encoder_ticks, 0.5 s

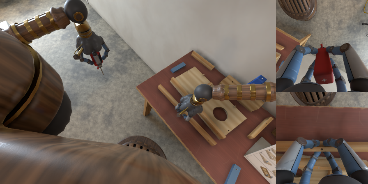R joints 36 86 -133 122 60 -57 80, 463 -140 47, 0 0 -100, 96 29 0, 26, tips 0 -24 177, 20 -3 178, -3 22 177, -20 3 177. L joints 92 77 -93 133 78 -97 0, 453 442 283, 0 -1 -100, -76 65 0, 48, tips 0 32 178, 28 -5 176, -7 -35 178, -39 4 179. Torso joints 453. Base. Camera 94 28 877, 41 18 -90, 41 -91 0
2457,3032,531,3433,2729,1405,2957,26,0,-24,177,20,-3,178,-3,22,177,-20,3,177,3092,2919,995,3556,2940,947,2046,48,0,32,178,28,-5,176,-7,-35,178,-39,4,179,453,0,0,2048

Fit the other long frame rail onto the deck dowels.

2498,3124,582,3435,2854,1422,2860,11,0,-17,174,8,5,171,3,12,172,-9,-5,171,3091,2920,998,3556,2943,945,2048,33,2,7,164,-4,-2,156,-5,1,159,4,5,153,452,0,0,2048
